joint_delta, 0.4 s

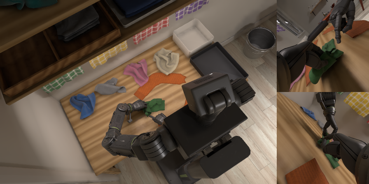R joints 9 11 -91 81 -55 -63 98, 277 82 837, 35 11 -93, 88 29 37, 0, tips 27 65 79, 24 93 101, 4 34 53, -8 32 49, -18 31 46. L joints 32 36 -74 68 121 -45 -105, 393 115 847, -1 -26 -97, 6 96 -26, 8, tips 14 -31 104, 18 -52 105, 4 -51 105, -11 -48 102, -23 -48 92. Torso joints 935. Base. Camera -42 253 2288, 36 -11 -93, -51 -85 -10

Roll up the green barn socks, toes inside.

R495511502512497493501500t500500500i500500500m500500500r500499500l500500500 L639507305636239612874492t501489496i499508497m500503499r500500500l500500500 B500500500
